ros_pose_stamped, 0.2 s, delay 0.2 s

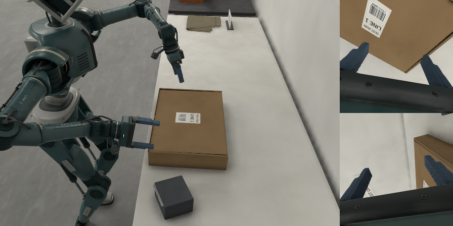R 444 -336 1032, 97 12 -21, -21 -4 -98, 101. L 518 69 1041, 28 -12 -95, -25 95 -19, 100. Base. Camera 556 -1205 1811, -5 79 -61, 100 7 1
right_pose: {position: {x: 0.4445, y: -0.3365, z: 1.0319}, orientation: {x: -0.587, y: 0.510, z: -0.419, w: 0.468}}
right_gripper: {position: 0.1014}
left_pose: {position: {x: 0.5178, y: 0.0694, z: 1.0411}, orientation: {x: -0.140, y: 0.978, z: -0.081, w: 0.130}}
left_gripper: {position: 0.0996}
base: {forward: 0.0000, left: 0.0000, turn_left: 0.000}

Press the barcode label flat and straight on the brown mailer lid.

right_pose: {position: {x: 0.4451, y: -0.3476, z: 1.0364}, orientation: {x: -0.579, y: 0.508, z: -0.428, w: 0.473}}
right_gripper: {position: 0.1100}
left_pose: {position: {x: 0.4972, y: 0.0914, z: 1.0594}, orientation: {x: -0.175, y: 0.970, z: -0.097, w: 0.137}}
left_gripper: {position: 0.1095}
base: {forward: 0.0001, left: 0.0000, turn_left: 0.000}
